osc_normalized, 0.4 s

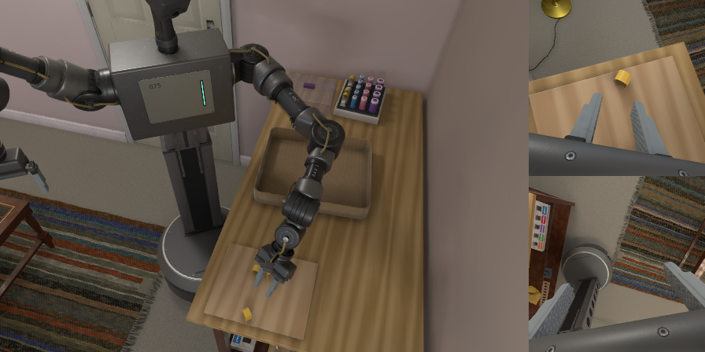R 432 -427 471, 0 0 -100, 0 -100 0, 110. L 682 116 133, 25 -44 -86, -87 -49 0, 36. Base. Camera 1152 -29 1194, -63 19 -75, 29 96 1

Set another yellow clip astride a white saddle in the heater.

[-0.001, -0.002, 0.000, 0.000, 0.000, 0.000, -1.00, 0.099, -0.299, -0.260, 0.018, 0.012, -0.347, 0.34, 0.000, 0.000, 0.000]
